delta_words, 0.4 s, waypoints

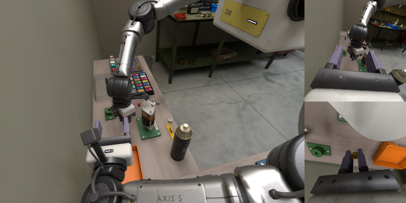R -104 496 408, 0 100 0, 62 0 -78, 16. L -98 323 240, -15 0 99, 99 0 15, 62. Base. Camera 591, 2 69 73, 100 -3 0

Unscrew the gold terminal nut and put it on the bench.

R right 1 down 73 cw 9 close 16 L right 0
